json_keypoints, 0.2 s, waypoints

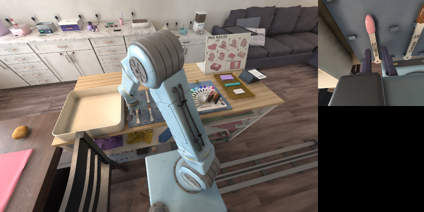R 427 235 46, -1 0 -100, 1 -100 0, 22. Camera 14 169 608, 61 -13 -78, -20 -98 0
{"arm": {"points": [428.2, 235.0, 166.2, 427.2, 255.9, 46.2, 427.7, 214.1, 46.2]}}

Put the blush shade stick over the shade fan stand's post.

{"arm": {"points": [427.9, 233.1, 154.2, 426.8, 253.9, 34.2, 427.3, 212.1, 34.2]}}
